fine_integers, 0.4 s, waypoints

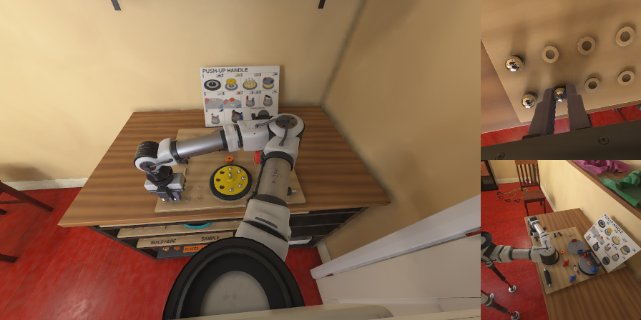R 554 214 33, 0 0 -100, -1 -100 0, 16. Base. Head -4 49. Camera 248 -6 571, 66 -5 -75, -7 -100 0
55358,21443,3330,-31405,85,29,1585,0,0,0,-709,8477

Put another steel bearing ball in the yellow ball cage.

55716,20816,5829,-31469,18,-38,48,-58,-49,-3,-700,8472
